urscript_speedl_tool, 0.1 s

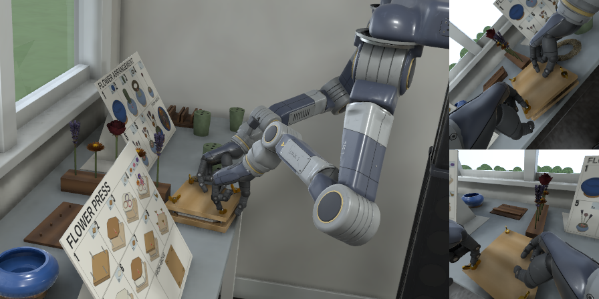R 25 674 1413, -8 82 -57, -99 -1 11, 10, tips 20 28 123, 17 62 123, 7 44 73, -10 41 65, -21 39 58. L 67 663 1297, -1 100 0, 92 1 -40, 20, tips 15 -21 125, 15 -69 125, 6 -43 74, -10 -40 66, -22 -39 60. Base. Camera 730, 3 37 93, 100 -9 0

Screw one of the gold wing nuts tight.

speedl(in_tool([0.000, 0.000, 0.000, 0.00, 0.00, 0.00]), a=5) # right
rq_move(199) # right
set_thumb([0.000, 0.000, 0.000]) # right
set_index([0.000, 0.000, 0.000]) # right
set_middle([0.000, 0.000, 0.000]) # right
set_ring([0.000, 0.000, 0.000]) # right
set_little([0.000, 0.000, 0.000]) # right
speedl(in_tool([-0.005, -0.009, -0.009, 0.00, 0.00, 0.00]), a=5) # left
rq_move(187) # left
set_thumb([0.000, 0.000, 0.000]) # left
set_index([0.002, -0.024, -0.001]) # left
set_middle([0.000, 0.000, 0.000]) # left
set_ring([0.000, 0.000, 0.000]) # left
set_little([0.000, 0.000, 0.000]) # left
set_base([0.000, 0.000, 0.00])
